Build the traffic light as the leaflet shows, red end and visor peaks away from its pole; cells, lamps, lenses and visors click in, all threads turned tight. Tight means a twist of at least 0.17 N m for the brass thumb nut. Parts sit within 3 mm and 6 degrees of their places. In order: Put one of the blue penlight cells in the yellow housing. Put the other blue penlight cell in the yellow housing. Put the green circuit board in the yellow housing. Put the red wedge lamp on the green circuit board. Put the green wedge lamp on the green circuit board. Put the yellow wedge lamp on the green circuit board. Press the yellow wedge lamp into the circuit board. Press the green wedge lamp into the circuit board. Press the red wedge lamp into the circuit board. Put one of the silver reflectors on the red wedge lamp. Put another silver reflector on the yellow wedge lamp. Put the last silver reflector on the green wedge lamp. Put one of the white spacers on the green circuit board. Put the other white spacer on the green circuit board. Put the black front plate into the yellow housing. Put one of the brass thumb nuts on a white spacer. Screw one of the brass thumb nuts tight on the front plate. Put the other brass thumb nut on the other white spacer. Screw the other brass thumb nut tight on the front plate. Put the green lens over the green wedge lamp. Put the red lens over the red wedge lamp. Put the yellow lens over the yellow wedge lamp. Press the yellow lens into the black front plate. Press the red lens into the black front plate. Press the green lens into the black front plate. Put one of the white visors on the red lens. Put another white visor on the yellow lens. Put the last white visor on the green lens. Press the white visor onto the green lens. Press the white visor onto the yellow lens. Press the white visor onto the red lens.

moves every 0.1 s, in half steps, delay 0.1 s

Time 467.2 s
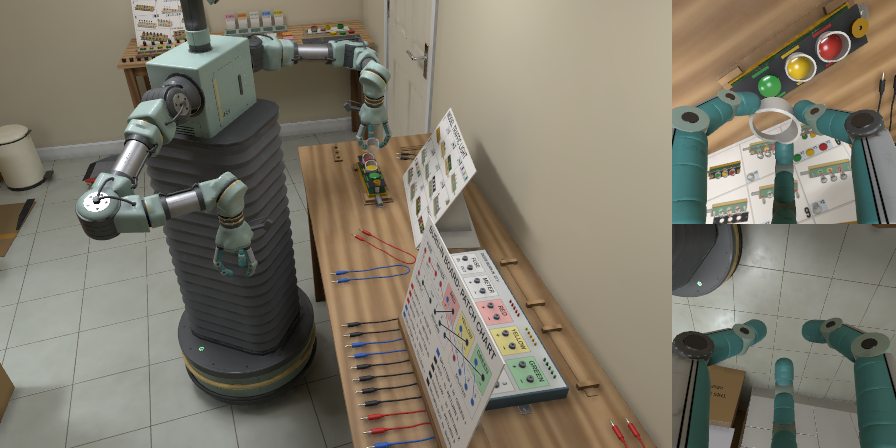C536 R430728519497600499490499400035t500475647i522513647m478513647e365666497 L525708651497598517487483598036t500518646i527485646m475486646e512653711

hold
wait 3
L499498504i491503497m507502498
hold
hold
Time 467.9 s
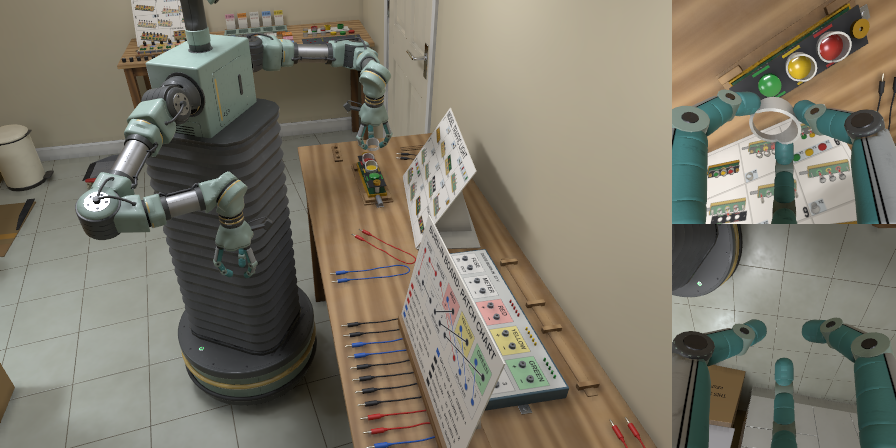C536 R430728519497600499490499400035t500475647i522513647m478513647e365666497 L525708651497599517486483598036t500518646i527485646m475486646e512653710

hold
hold
L499516502t500498499i494502498m506501499
L500536503
L500566503501500498500
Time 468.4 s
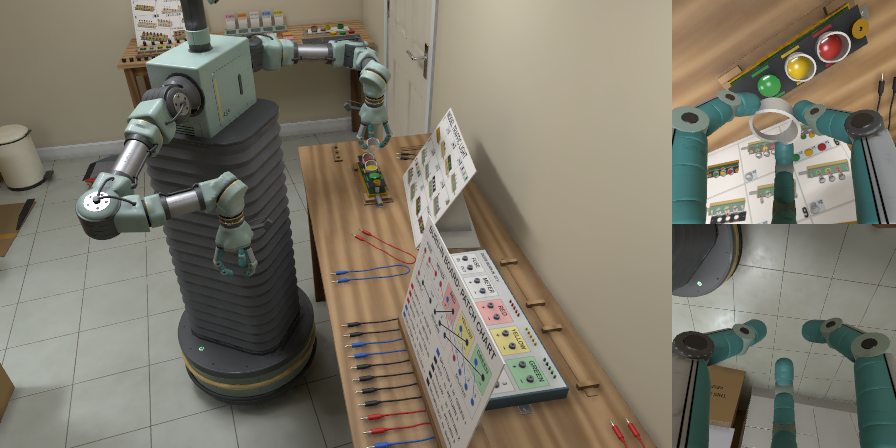C536 R430728519497600499490499400035t500475647i522513647m478513647e365666497 L525708651497599517486483598036t500518646i527484646m474485647e512653711

L500584503
L498586503
L498572503
L498548503
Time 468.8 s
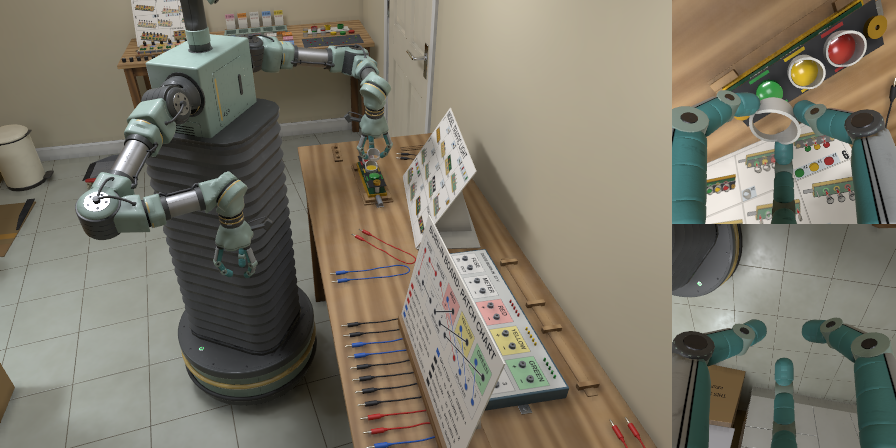C536 R430728519497600499490499400035t500475647i522513647m478513647e365666497 L525719652498598518486482597036t500518646i527484646m474485647e511660710

L499524502
hold
hold
hold
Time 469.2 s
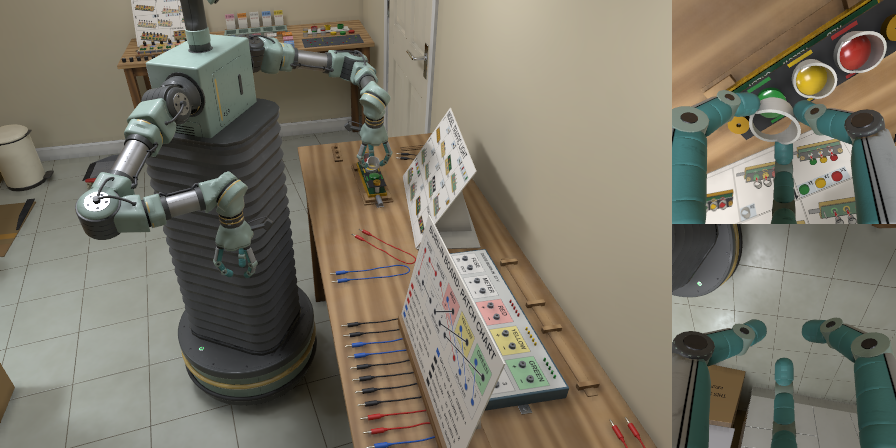C536 R430728519497600499490499400035t500475647i522513647m478513647e365666497 L525725652498598518486482597036t500518646i527484646m474485647e510664710

L500514503497500500500
L502530504
L504540505496500499500
L504540505
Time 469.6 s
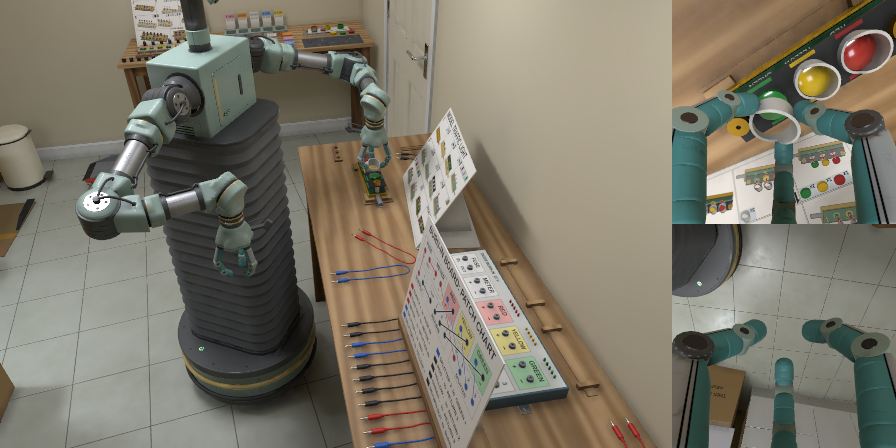C536 R430728519497600499490499400035t500475647i522513647m478513647e365666497 L525728652498599517486483598036t500518646i527484646m474485647e510665710

L503534502
L500530503
L499528502
L499526502
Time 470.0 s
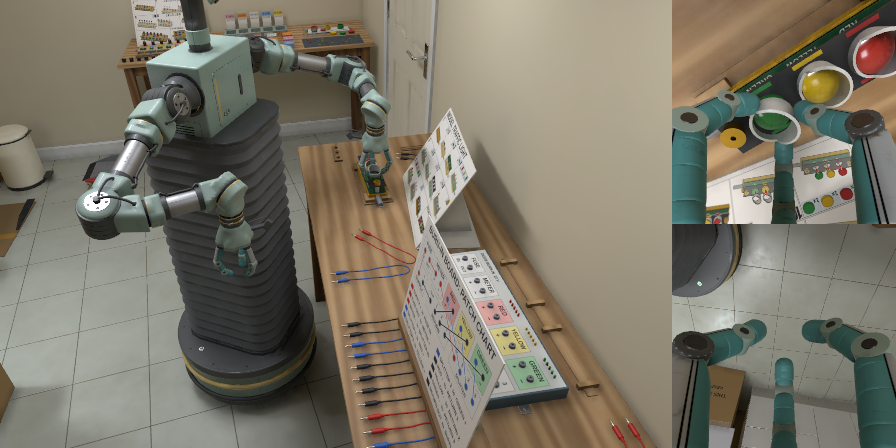C536 R430728519497600499490499400035t500475647i522513647m478513647e365666497 L526733652498599516486484598036t500518646i527484646m474485647e509669711

hold
L499510502
L499502502
hold
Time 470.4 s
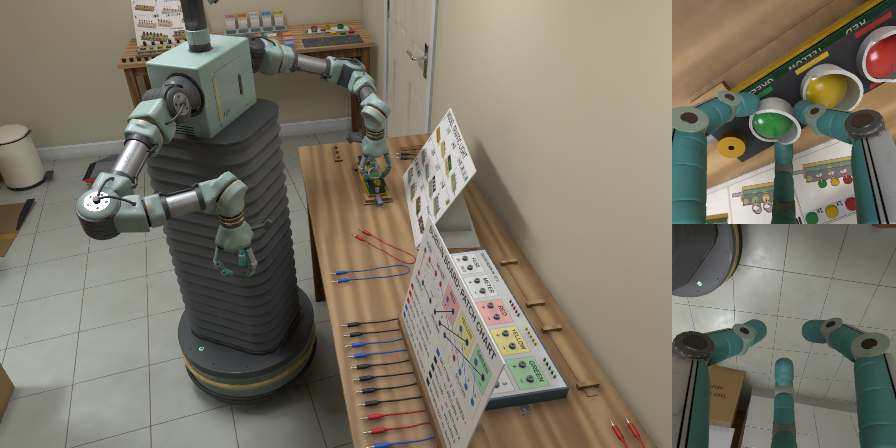C536 R430728519497600499490499400035t500475647i522513647m478513647e365666497 L526736652498599516486484598036t500518646i527484646m474485647e508671710

hold
Lt500503501i503499500m498499500
Li502499500
Lm498499499
Lt500502501i502498500m498498499
Lt500501501m497498500
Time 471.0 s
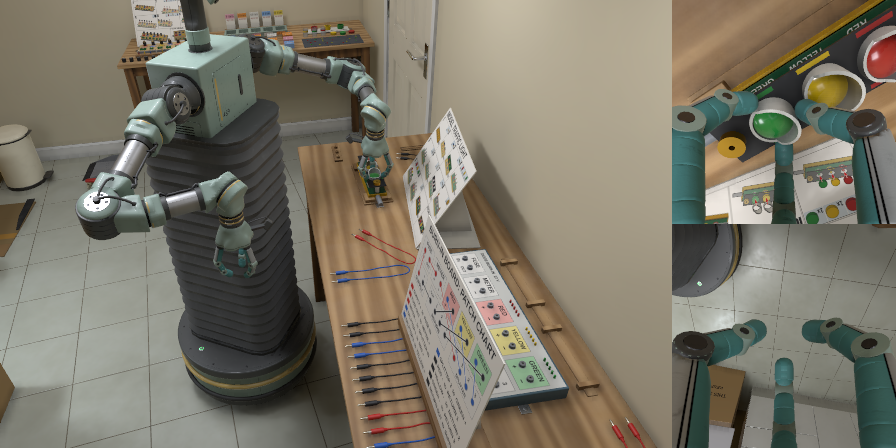C536 R430728519497600499490499400035t500475647i522513647m478513647e365666497 L526736652498599516486484598040t500519646i529484646m472484647e508671710

Lt500500501i501499500
hold
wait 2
L499478502t500501500
L500458500502500501500t500502499
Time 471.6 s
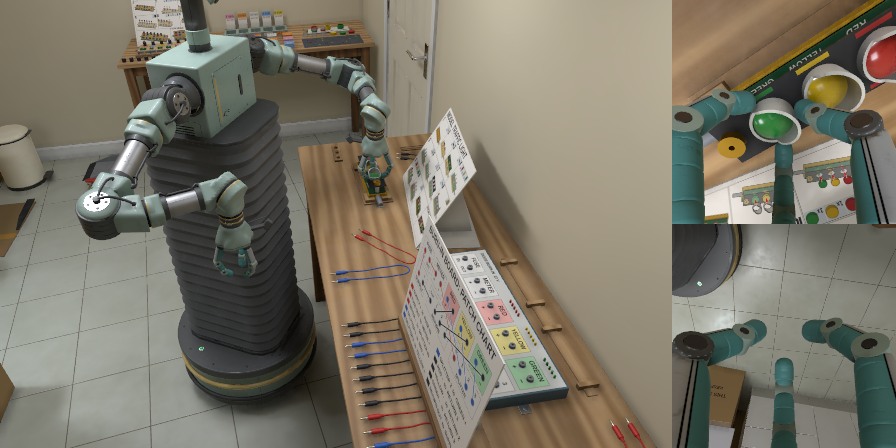C536 R430728519497600499490499400035t500475647i522513647m478513647e365666497 L526736652498599516486484598043t500519647i530482646m470482647e508671710

L501440488518500503500
L501438476534500506500t500500499e545426409
L501458466548500507500t500499500i501500500e550420367
L502480464551498506500e540430357
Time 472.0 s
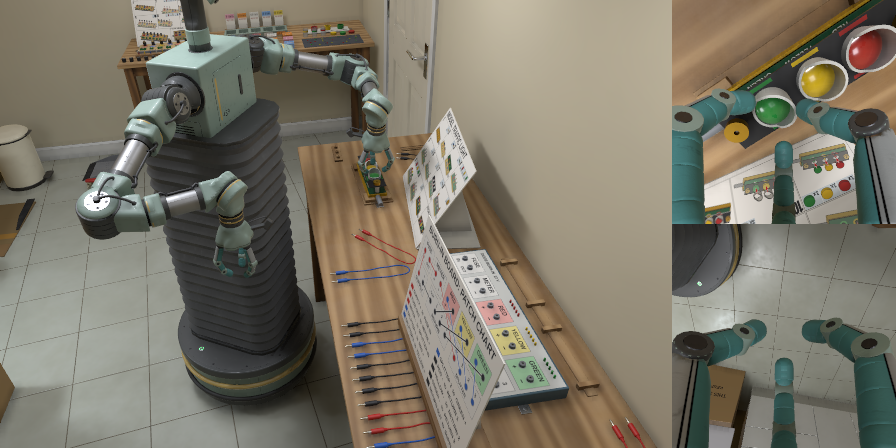C536 R430728519497600499490498400035t500475647i522513647m478513647e365666497 L526729650496597524487475596044t500520646i530482646m470482647e511666706

L504496475539498505500
hold
hold
L499498504503500500500
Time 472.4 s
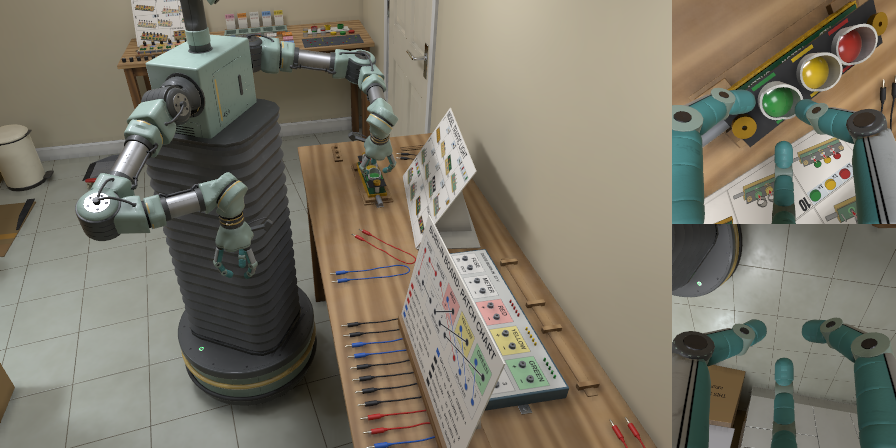C536 R430729519497600499490499400035t500475647i522513647m478513647e365666497 L527728646494590543487456589044t500519646i531482646m470482647e516657689

hold
hold
Lt500503500i498501501m502501501
hold
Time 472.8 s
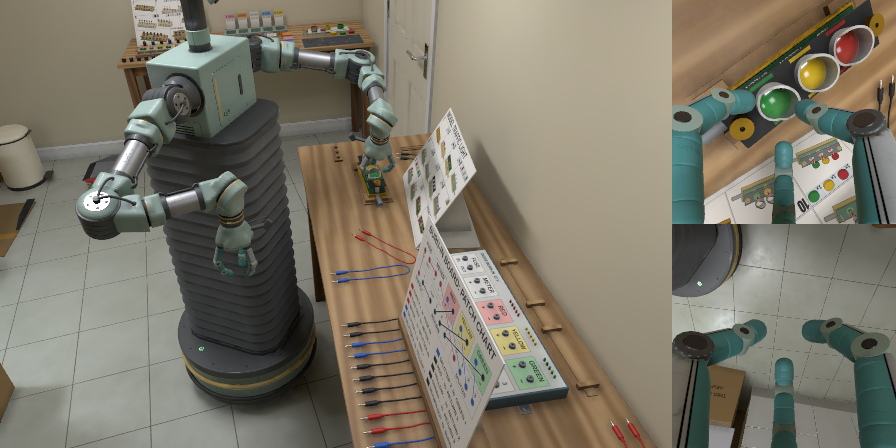C536 R430728519497600499491499400035t500475647i522513647m478513647e365666497 L527728647494590544487456589044t500519646i531482646m470482647e516657688

hold
Lt500503500i498501501m502501501
L498498503t500504500m502501501
Lt500504500m502502500
Lt500504500i497502500m503502499
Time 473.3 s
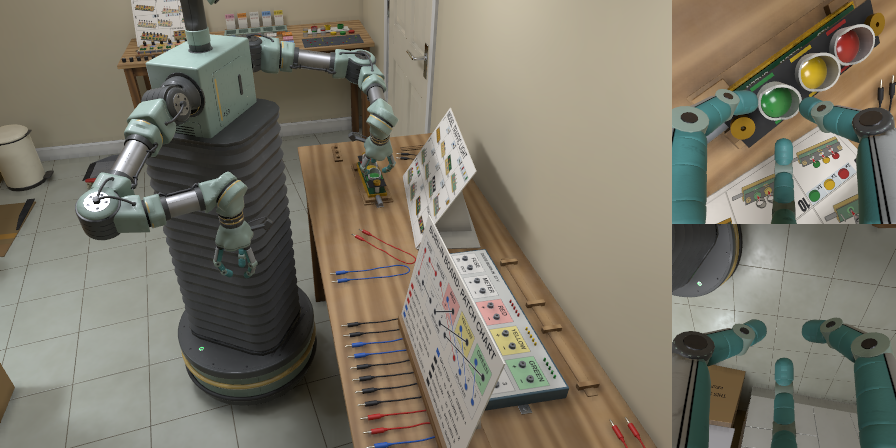C536 R430728519497600499490499400035t500475647i522513647m478513647e365666497 L527728647494590544487456589043t500524646i529483648m472484648e516657687

Lm504502499
Li497502500
Li497502500m503502500
Li497502500
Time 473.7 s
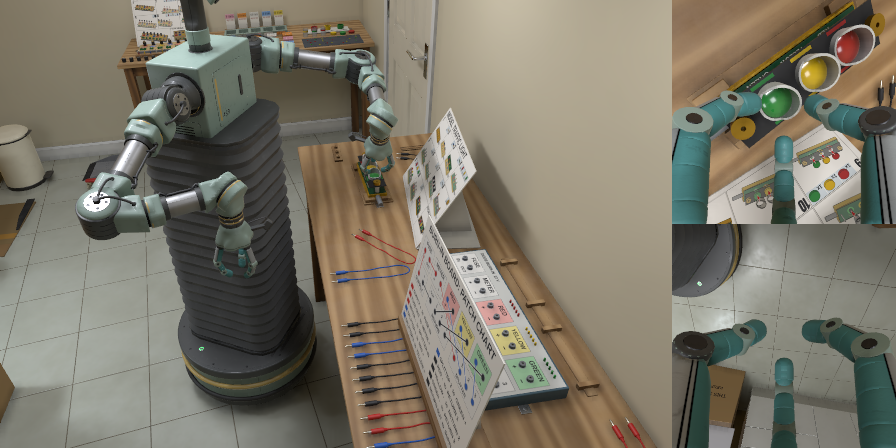C536 R430728519497600499490499400035t500475647i522513647m478513647e365666497 L527728646494590544487455589041t500528646i526485648m476486647e516657687

Li497502499m503502500
Li496502499
Lm503502499
Lm503502499
L500508503500496500500i497502500
L502520504500494500500
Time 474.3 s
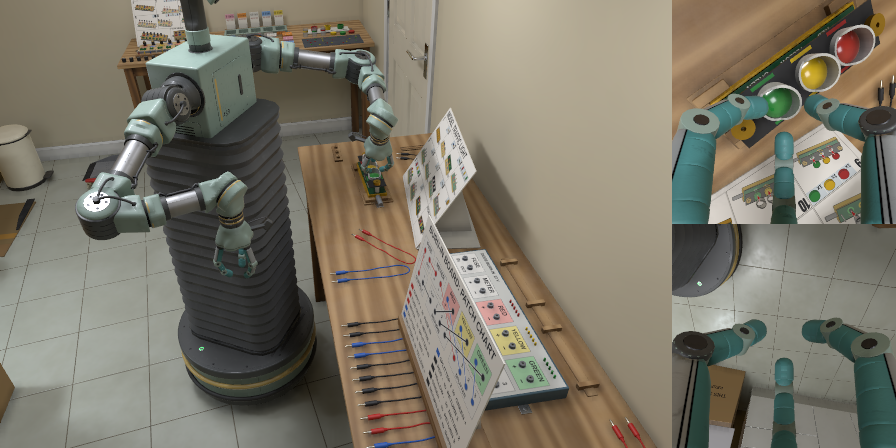C536 R430728519497600499490499400035t500475647i522513647m478513647e365666497 L527728646494590544487456589033t500528646i521488647m480489647e516657687

L500534503i498501500
L500538503500496500500
L498534503500500500500
L496524505500504500500
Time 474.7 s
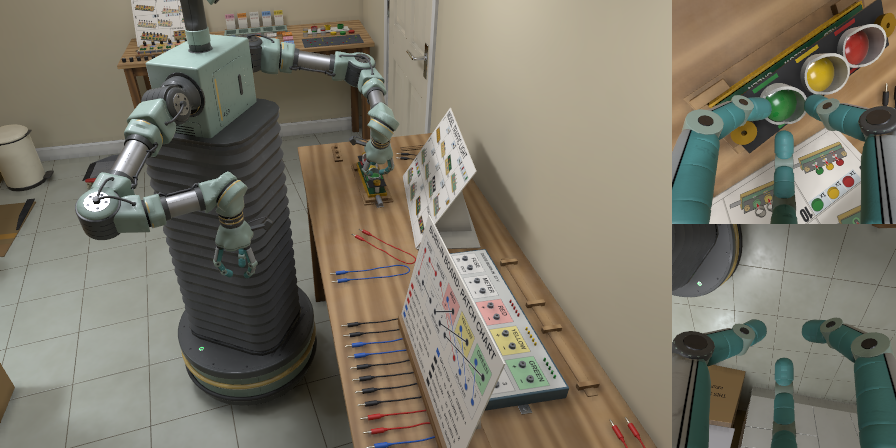C536 R430728519497600499490499400035t500475647i522513647m478513647e365666497 L527732647492589544485455588031t500528646i518490647m481489646e515660687

L498518506500506500500
L498514506500508500500
Lt500500501
Li501498500
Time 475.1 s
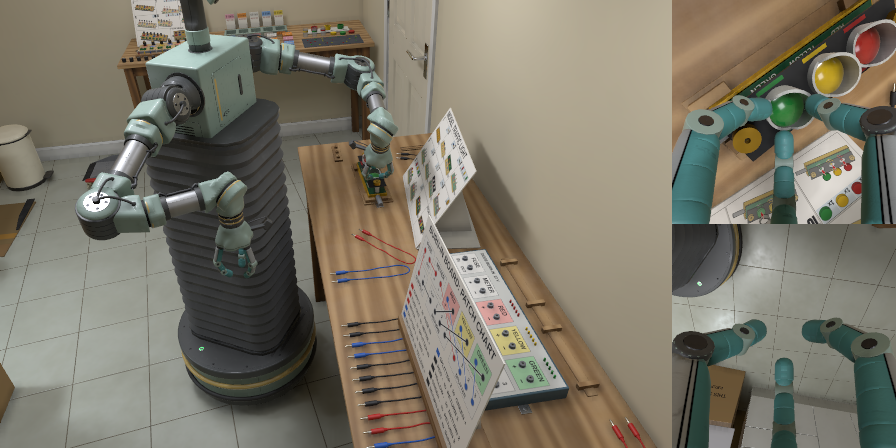C536 R430728519497600499490499400035t500475647i522513647m478513647e365666497 L527735646493589544487455588031t500529646i518490646m481489646e515661686

hold
L498510509i503495502
Li502495501
Li501496501
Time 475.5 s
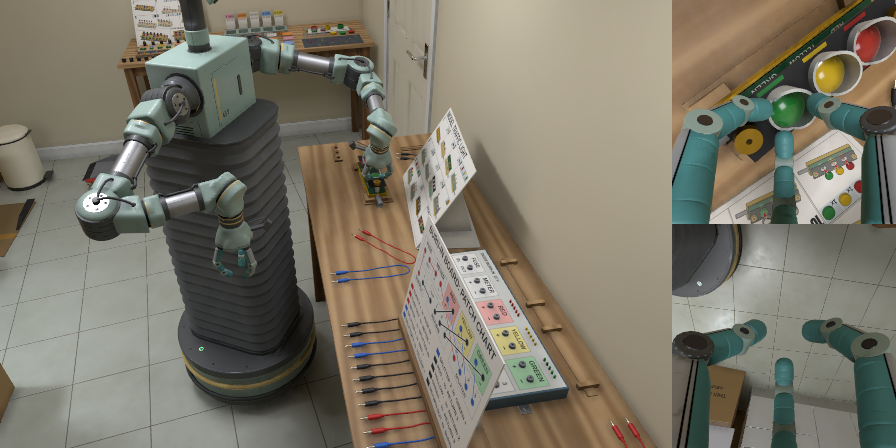C536 R430728519497600499490499400035t500475647i522513647m478513647e365666497 L527735646494589545488455588032t500530647i518490646m481490646e515661686

L498510509i499502499
L498516509500500500500t500499500i499503500m501500501
L497524510502500501500
L497524510503500502500i499502500m502500500
